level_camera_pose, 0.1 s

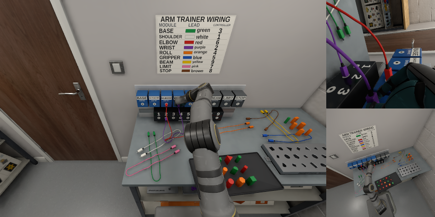R 96 486 626, 0 82 57, -100 0 -1, 1, tips 15 30 104, 14 49 105, 5 37 53. Base. Camera 667, 0 63 77, 100 0 0
R524621407500582557400500499001t500500500i500500500m500500500 B500500500

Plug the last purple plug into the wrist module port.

R524622409500582557400500500000t500522490i504477489
